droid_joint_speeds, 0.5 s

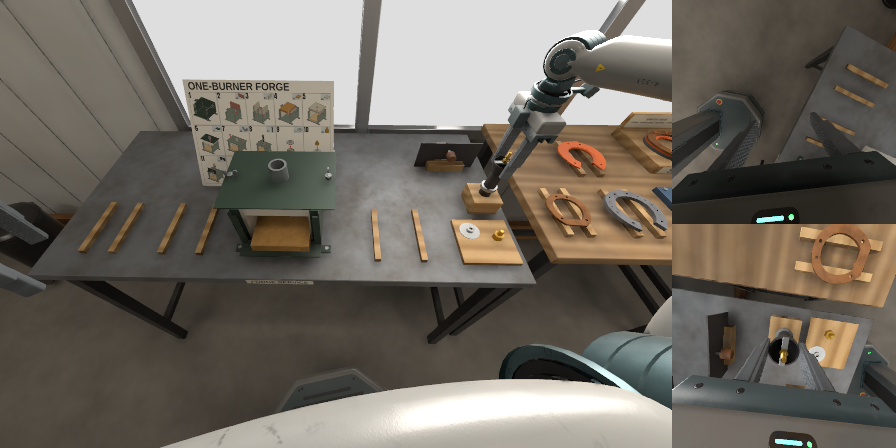R joints 114 69 -121 94 -83 80 123, 565 -540 889, 1 0 -100, -98 21 -1, 51. L joints 103 79 -86 130 103 -101 -17, 412 413 987, 0 0 -100, 94 35 0, 96. Torso joints 631. Base. Camera 127 -14 1348, 59 -11 -80, -19 -98 0

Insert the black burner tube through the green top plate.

[0.11, 0.00, 0.06, 0.00, 0.04, 0.16, 0.00, 0.68, 0.00, 0.00, 0.00, 0.00, 0.00, 0.00, 0.00, 0.25, 0.000, 0.000, 0.000, 0.000]
